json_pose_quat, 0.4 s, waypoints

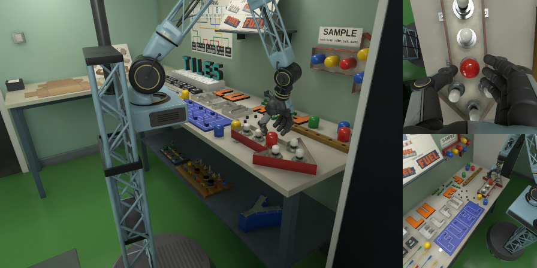R 564 -133 112, 3 31 -95, 100 -1 3, 55, tips 0 -40 176, 30 38 178, 0 39 178, -30 38 178. Camera -162 -1074 630, 34 84 -42, 92 -39 -4
{"arm": {"position": [0.564, -0.133, 0.112], "rotation": [0.097, -0.699, -0.698, -0.122], "gripper": 0.055, "thumb": [0.000, -0.040, 0.176], "index": [0.030, 0.038, 0.178], "middle": [0.000, 0.039, 0.178], "ring": [-0.030, 0.038, 0.178]}}

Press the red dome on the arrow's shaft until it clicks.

{"arm": {"position": [0.563, -0.132, 0.114], "gripper": 0.036, "thumb": [0.000, -0.029, 0.176], "index": [0.030, 0.027, 0.178], "middle": [0.000, 0.027, 0.178], "ring": [-0.030, 0.028, 0.178]}}
